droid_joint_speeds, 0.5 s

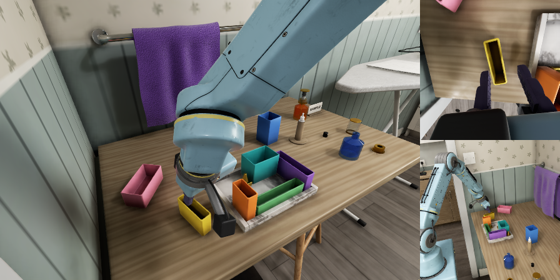R joints -52 41 -2 100 -33 29 53, 462 420 89, 33 8 -94, 21 -98 0, 38. Torso joints 466. Base. Camera 193 512 385, 76 -39 -52, -48 -88 -4

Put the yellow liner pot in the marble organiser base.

[-0.02, 0.07, -0.01, -0.06, -0.01, 0.00, -0.01, 0.47, 0.000, 0.000, 0.000, 0.000]
